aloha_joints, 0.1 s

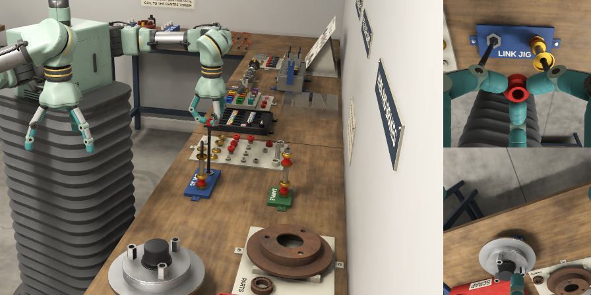R joints 109 70 -83 116 -126 139 120, 383 -370 283, 0 0 -100, 55 84 0, 142, tips 0 -82 147, 71 41 147, -71 41 147. L joints 94 23 -83 91 -128 122 -14, 520 84 205, 0 0 -100, 76 -65 0, 21, tips 0 19 130, 16 -9 133, -16 -8 132. Torso joints 405. Base. Camera 1246 -1190 776, -43 81 -40, 87 49 3
[1.641, 0.397, -1.446, 1.590, -2.242, 2.132, -0.238, 0.15, 0.000, 0.019, 0.130, 0.016, -0.009, 0.133, -0.016, -0.008, 0.132, 1.899, 1.215, -1.455, 2.029, -2.203, 2.422, 2.089, 1.00, 0.000, -0.082, 0.147, 0.071, 0.041, 0.147, -0.071, 0.041, 0.147, 0.405, 0.000, 0.000, 0.000]

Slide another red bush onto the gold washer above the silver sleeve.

[1.640, 0.296, -1.444, 1.528, -2.247, 2.124, -0.194, 0.04, 0.000, 0.008, 0.124, -0.002, 0.001, 0.119, 0.002, 0.001, 0.119, 1.900, 1.213, -1.454, 2.030, -2.202, 2.424, 2.092, 1.00, 0.000, -0.082, 0.147, 0.071, 0.041, 0.147, -0.071, 0.041, 0.147, 0.405, 0.000, 0.000, 0.000]
